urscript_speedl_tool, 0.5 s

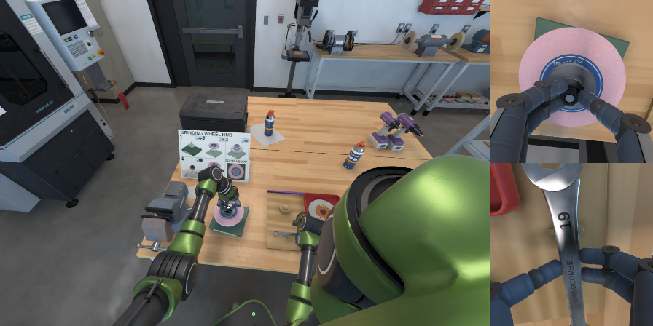R 252 874 332, 0 100 -7, -9 -7 -99, 16, tips 0 -17 129, 12 16 130, -12 16 130. L -77 794 442, -5 100 1, 99 6 -12, 12, tips 0 16 145, 12 -13 146, -12 -14 146. Base. Camera 1836, 0 74 68, 100 0 0

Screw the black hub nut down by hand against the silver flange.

speedl(in_tool([0.000, 0.000, 0.000, 0.00, 0.00, 0.00]), a=5) # right
rq_move(253) # right
set_thumb([0.000, 0.003, -0.002]) # right
set_index([0.000, 0.000, 0.000]) # right
set_middle([0.000, -0.003, 0.001]) # right
speedl(in_tool([-0.003, -0.001, 0.000, -0.01, 0.05, 1.26]), a=5) # left
rq_move(255) # left
set_thumb([0.000, 0.000, 0.000]) # left
set_index([0.000, 0.000, 0.000]) # left
set_middle([0.000, 0.000, 0.000]) # left
set_base([0.000, 0.000, 0.000])
